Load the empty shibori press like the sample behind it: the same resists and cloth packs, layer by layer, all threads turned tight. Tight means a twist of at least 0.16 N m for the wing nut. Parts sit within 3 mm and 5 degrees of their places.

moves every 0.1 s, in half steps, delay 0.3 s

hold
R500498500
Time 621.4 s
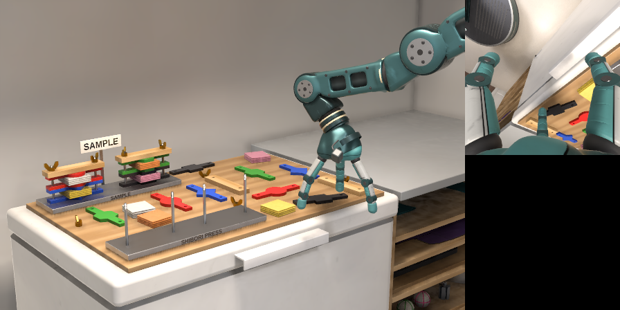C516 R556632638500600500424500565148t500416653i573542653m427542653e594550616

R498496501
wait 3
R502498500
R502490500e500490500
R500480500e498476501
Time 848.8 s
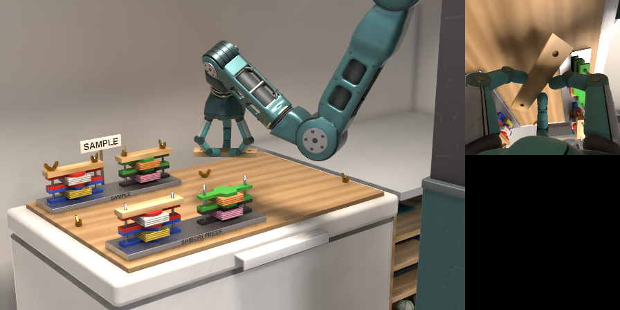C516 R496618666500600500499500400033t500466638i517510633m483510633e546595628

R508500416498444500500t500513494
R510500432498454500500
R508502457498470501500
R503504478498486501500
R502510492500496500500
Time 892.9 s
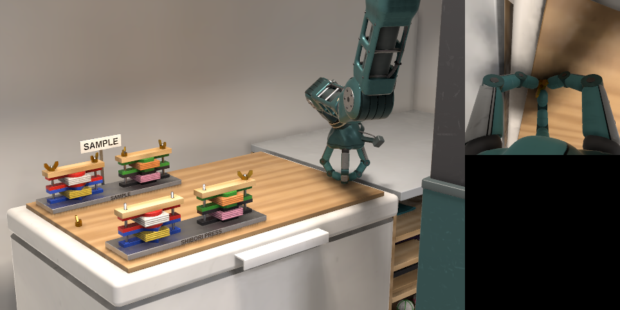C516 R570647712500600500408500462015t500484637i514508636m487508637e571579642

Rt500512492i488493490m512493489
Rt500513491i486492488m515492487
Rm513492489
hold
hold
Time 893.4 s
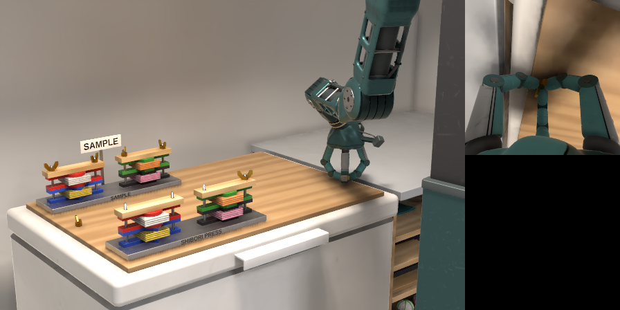C516 R570647712500600500408500462010t500484636i510506635m490506635e571579642

R497488497500498500500
R488468491500494500500
R466432480500482500500
R443402470500470500500t500514489m513492490
R417386462500458500500
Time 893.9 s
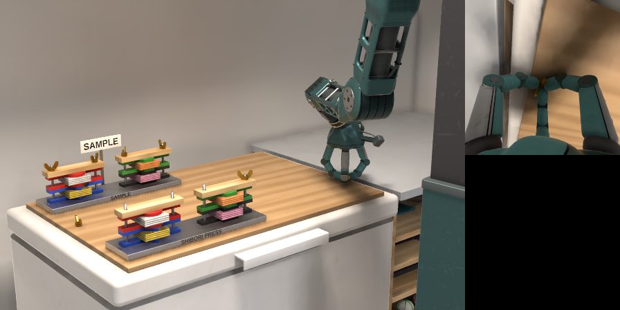C516 R570646712500600500408500462009t500484637i510506635m490506635e571579642

R395390459498450500500
R379416457498446500500i489493491
R369448456498446501500
R363476445498446501500
R362492432498446501500
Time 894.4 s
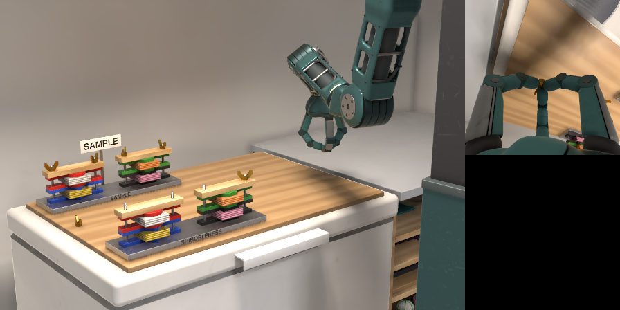C516 R553622704501600501423501437009t500485637i510506634m490506635e568581635

R367500413500446502500
R373500396500444502500t500514488i489493492m512492490
R389500379500444502500
R405500371500446502500
R423500367498446501500
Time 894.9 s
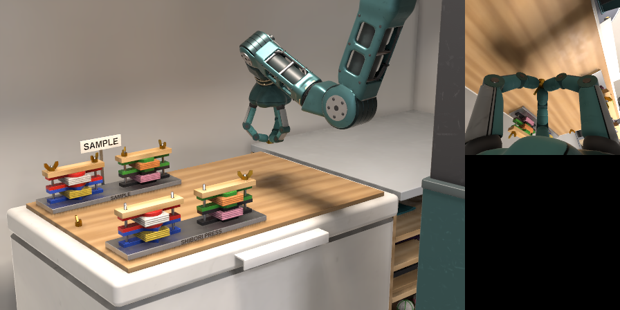C516 R519615688500600500461500408009t500485637i510506634m490506635e559580631

R437500366498446501500
R449502371498446501500t500514487i490493493m512492490
R454502380498446501500i490493493m512492490
R460502402498454500500t500515487i490493493m512491490
R466502428500464500500i490493493m512491490
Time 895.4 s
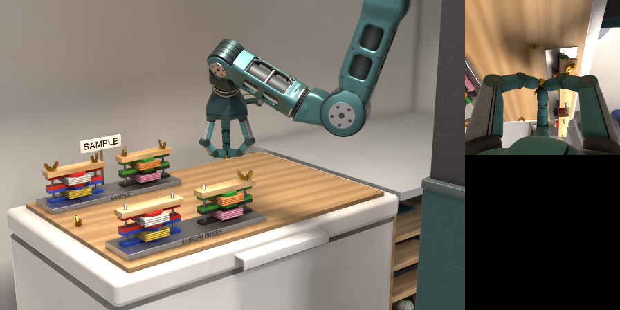C516 R494615651500600501514501401009t500485637i510506634m490506635e557581618

R475506457500476502500i490493493m512491490
R487514478498488501500t500515486i490493493m512491490
R496520493i490493493m512491490
R500520498i490493493m512491490
R500514500i490493493m512491490
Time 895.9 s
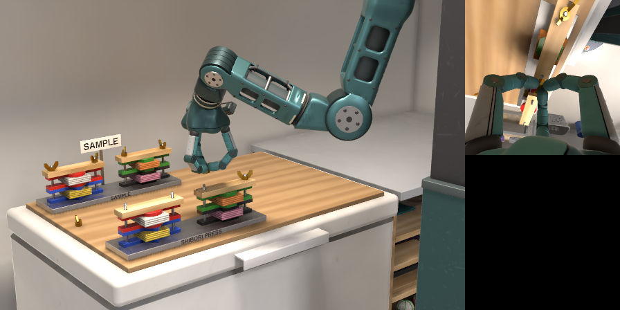C516 R486616632500600501546501411009t500485637i510506634m490506635e556581614

Ri490493494m512491491
Ri490493494m512491491
Ri490493493m511491490
R501498502t500515485i490493493m511491490
R505486505500502500500i490493493m511491490
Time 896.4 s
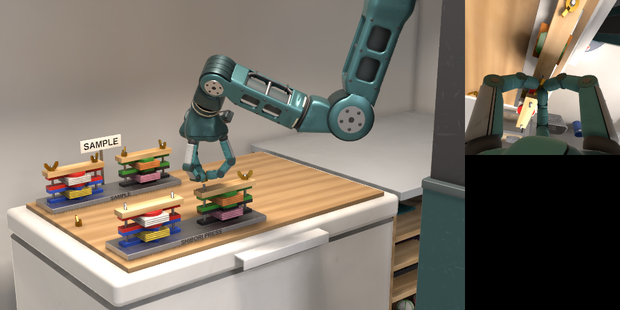C516 R485620631500600500546500411009t500485637i510506634m490506635e557581614

R509478513500506500500i490493493m511491490
R517480533500518500500i491493493m511491490
R527490558500530500500i491493493m511491490
R537498587500540500500i491493493m511491490
R542500609500548498500i491493493m511491490
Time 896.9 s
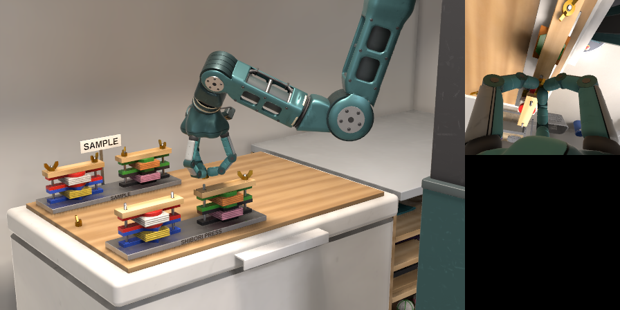C516 R486617632500600500545500411009t500485637i510506635m490506635e557581615

R548500625500552498500t500516485i491493493m511491490
R555500632502554500500i491493493m511491490
R569500634502554500500i491493493m511491490
R584500633502554499500i491493494m511491490
R602500623500554498500i491492494m511491491
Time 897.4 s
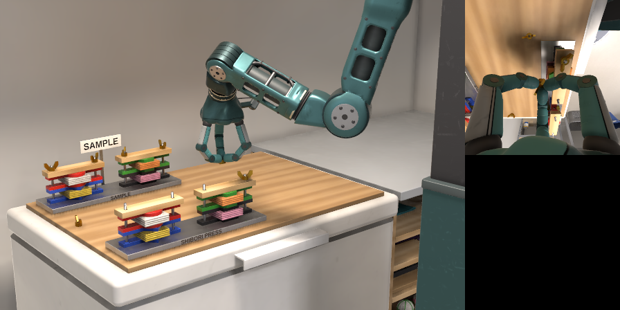C516 R496616655500600499509499400009t500485637i510506635m490506635e557581621

R617498612500554498500i491492494m511490491
R630498595502554499500i491492494m511490491
R635500579502554499500i491492493m511490490
R636502561502554499500i491492493m511490490
R632504548502554499500i491492493m511490490
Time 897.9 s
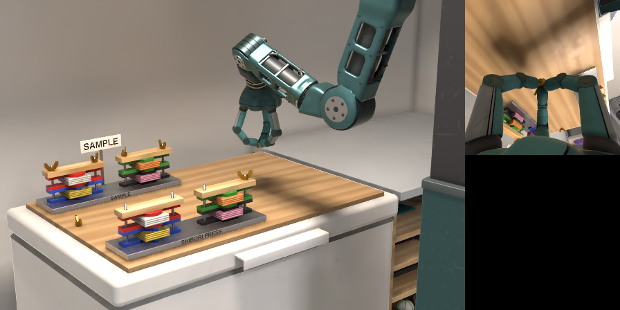C516 R519616688500600499461499408009t500485637i510506635m490506636e559580631

R626520542502554499500i491492493m511490490
R614542541500552498500i491492493m511490490
R591570540500546498500i491492493m511490490
R569590537500536498500i491492493m511490490
R542594524500522498500i491492493m511490490
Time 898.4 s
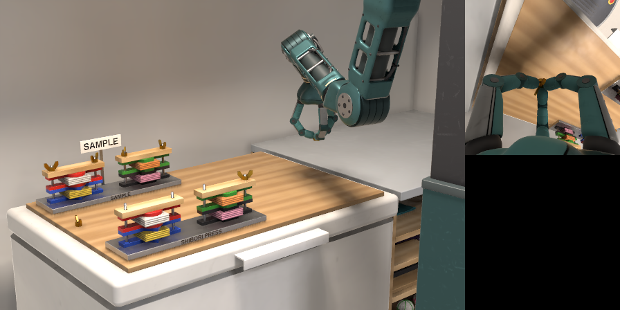C516 R557619705499600500419499441009t500485637i510506636m490506636e569580638

R520582513502512499500i491492493m511490490
R505556505i492492493m511490490
R500530500i492492493m511490490
R498510500i492492493m510490490
Rt500516484i492492493m510490490
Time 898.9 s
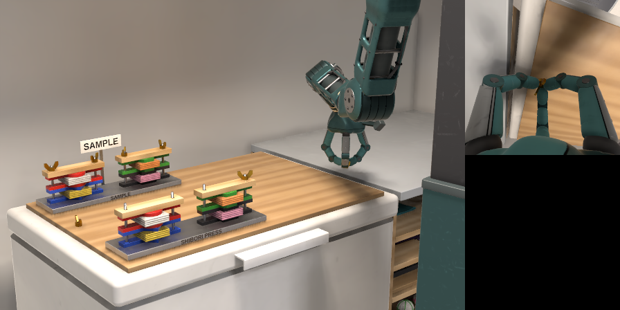C516 R570639712500600499408500462009t500485637i510506636m490506636e571579642

Ri492492493m510490490
R500500500i492492493m510490490
Ri492492493m510490490
R500504500i492492493m510490490
R500508500t500516485i492492493m510490490
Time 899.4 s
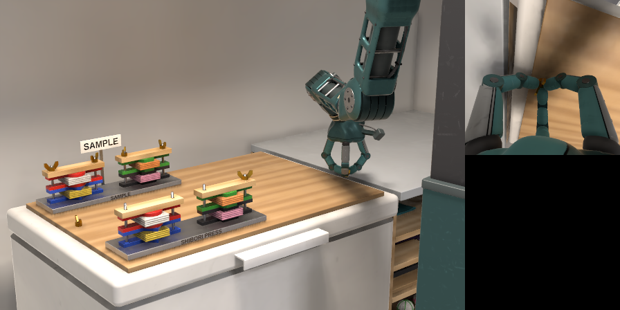C516 R570643712500600500407500462009t500485637i510506636m490506636e571579642

R500510500i492492493m510490490
R500510500i492492493m510490490
R500510500i492492493m510490490
R500510500i492492493m510490490
R500510500i492492493m510490490
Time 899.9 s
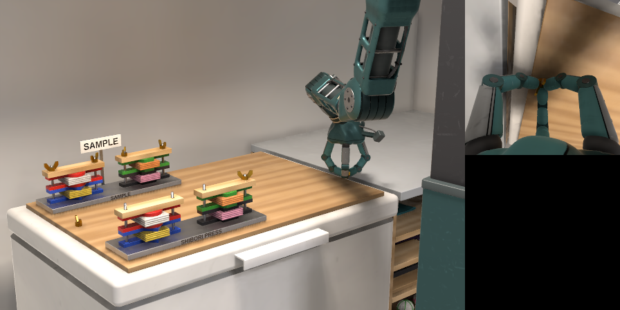C516 R570644712500600500408500462009t500485636i510506636m490506636e571579642

R500508500i492492493m510490490
R500500500i492492494m510489491
Ri492492494m510489491
Ri492492494m510489491
Ri492492493m510489490
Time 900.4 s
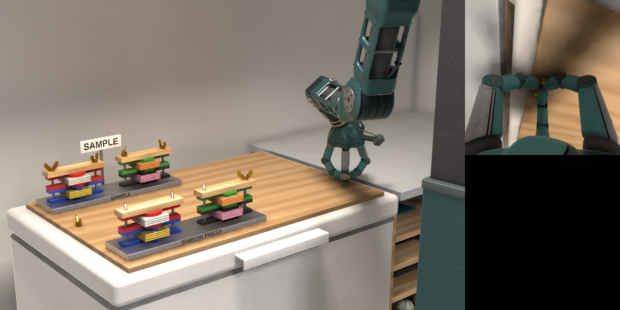C516 R570646712500600501407500462009t500485636i510506636m490506636e571579642

Ri492492493m510489490
Ri492492494m510489491
Rt500515486i493493494m510492492
Rt500507494i497497497m504495496
R500498500t500499500i500500501m500500501
Ri501501500m499501500
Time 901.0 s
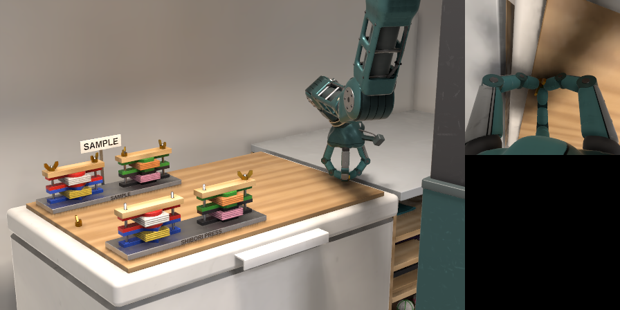C516 R570646712500600500407500462009t500485636i510506636m490506636e571579642

R500496500t500498500i502501500m498501500
Rt500497500i503502500m497502500
R500496500t500493500i508504500m493504500
R500496500t500489500i512507500m489507500
R500496500t500487502i514508501m486508501
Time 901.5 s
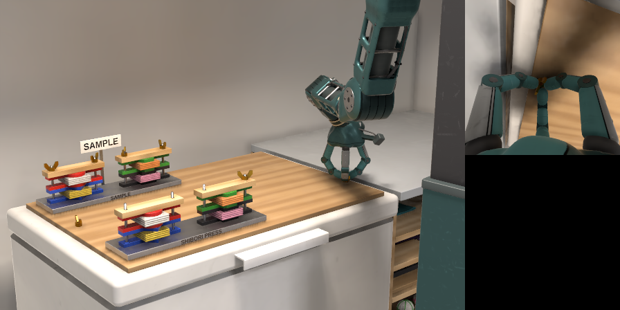C516 R570646712500600500407500462012t500483636i511506636m489507636e571579642

R500492500
R500484500t500496500m494503500
R500480500
R500478500
R500484500
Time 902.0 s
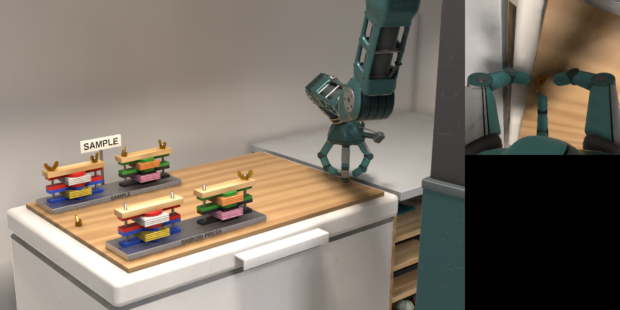C516 R570644712500600500407500462045t500468638i526515637m474515637e571579642

R500490500
hold
R500498500
hold
hold
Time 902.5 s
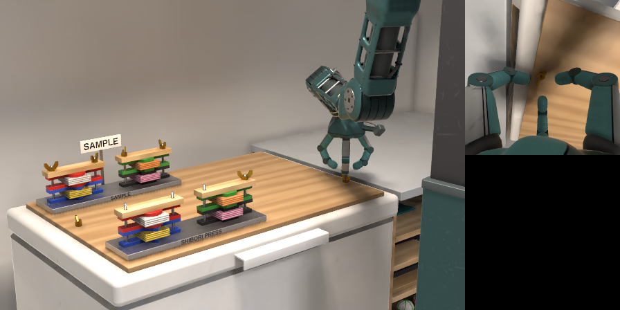C516 R570640712500600500407500462046t500468637i527515637m473515636e571579642

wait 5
Ri499500499
R500502500498498500500t500504499i495497499m504498500
R500506500498496500500t500504500i495497500
R500510500t500504500m504498500
R500512500500498500500t500502499i499499499m501499499
R500512500500498500500t500499500i499500500m501500500
R500512500t500500499i499499500m501499500
R500512500t500503499i495497498m505497498
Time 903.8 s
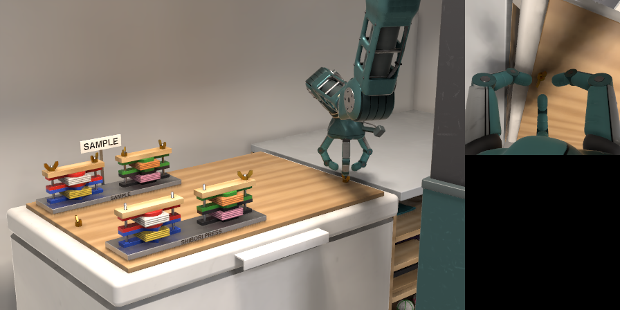C516 R570641712500600500408500460037t500472637i522513637m477513636e571579642

R500512500t500501500i500500501m500500501
R500510500t500501500i499500500m501499500
R500510500t500501501i502501501m499501501
R500512500
R500512500
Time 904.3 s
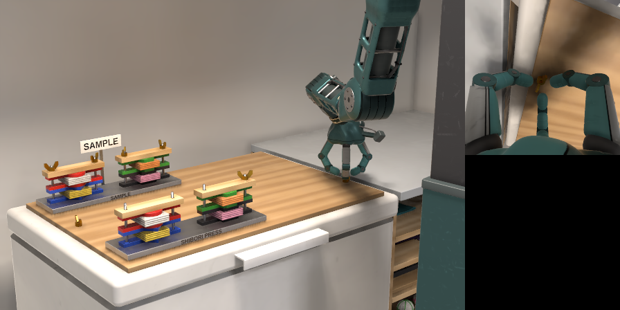C516 R571645712500600499409500460032t500474636i520511636m479512636e571579642

R500508500
R500504500
hold
hold
Rt500501500
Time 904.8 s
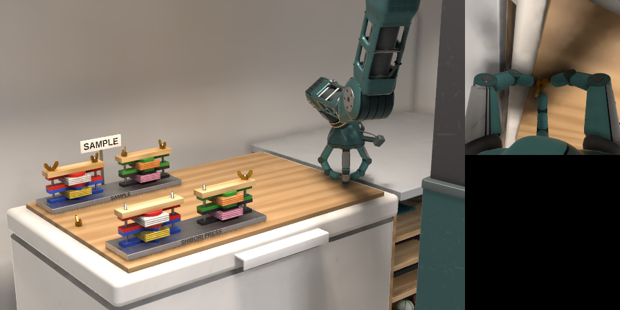C516 R571647712500600499409500460033t500475636i521512636m479512636e571579643

Rt500505500i496498500m504498500
Rt500505500
R500502500t500504500i496498500m504498500
Rt500503500i496498500m504498500
Rt500503500i496498500m504498500
Rt500503500i496498500m504498500
Rt500504500i496498500m504498500
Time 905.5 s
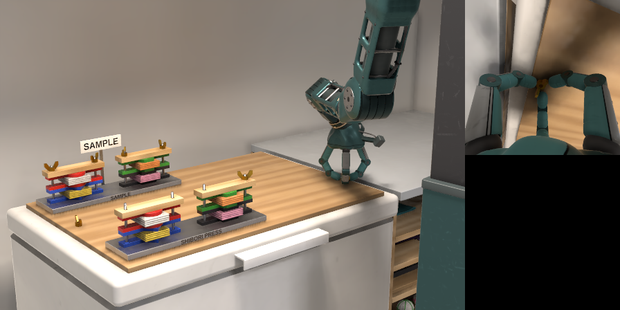C516 R571647712500600499409500460023t500481636i517510636m483510636e571579643

Rt500504500i496498500m504498500
Rt500499500i496497500m504498500
Ri500500499m504497500
Rt500503498i497498498m502499498
Rt500509495i491495493m507496494
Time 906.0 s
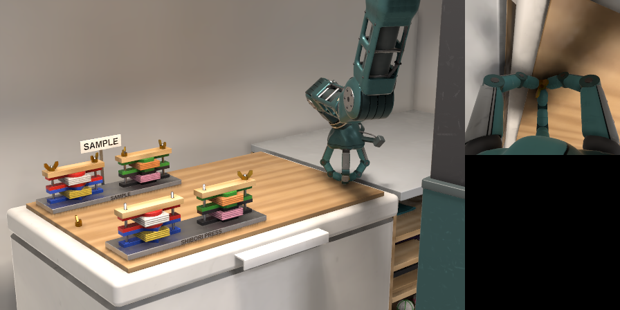C516 R571647712500600500409500460013t500484637i513507637m487507637e571579643

Rt500513492i486491489m512493489
Rt500513491i484491487m514491487
Rt500514491m513492489
Ri486491488m513492489
Ri486491488
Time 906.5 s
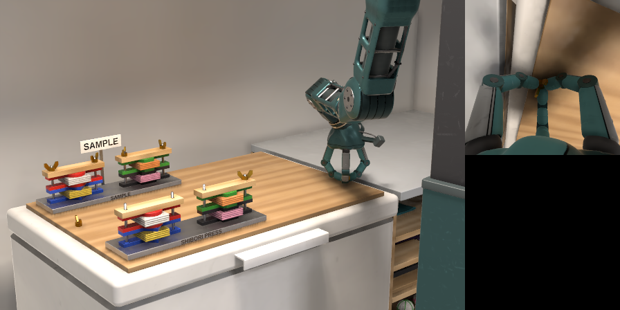C516 R571647712500600500409500460009t500484636i510506636m490506635e571579643

hold
R500498498
R497486495501496502500
R488468491501492502500i486490487m513492489
R466432480500482500500i486490487m512492489
R443400470500472500500i486490487m512492489
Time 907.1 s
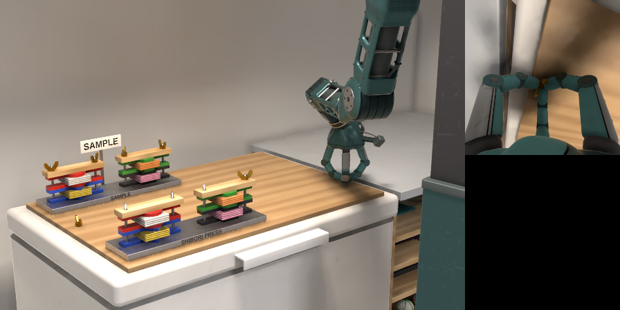C516 R571647712500600499409500460009t500484637i510506636m490506635e571579642

R416386464500460500500i486490487m512491489
R395390459498450500500i486490487m512491489
R379416457498446500500t500514490i486490487m512491489
R369448454498444500500i486490487m512491489
R363478445500444500500i486490487m512491489
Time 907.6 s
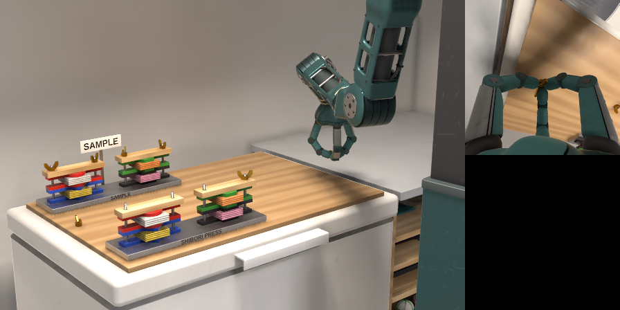C516 R557625705500600501421500438009t500484637i510506636m490506635e568581635

R362494432500444502500i487490487m512491489
R367500413500446502500i487489488m512491490
R375500396498446501500i487489488m512491490
R389500379498444501500i487489488m512491490
R405500371500444502500i487489487m512491489
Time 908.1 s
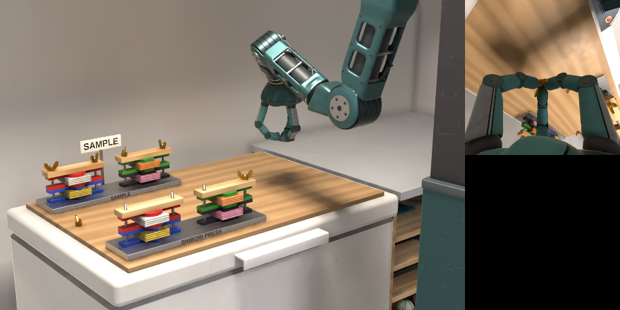C516 R522616691500600501460501408009t500484637i510506636m490506635e560580631

R424500363500446502500t500514489i487489487m512491489
R438500364498446501500i487489487m512491489
R449500371498446501500i487489487m511491489
R454502380498446501500i487489487m511491489
R460502402498454501500i487489487m511490489
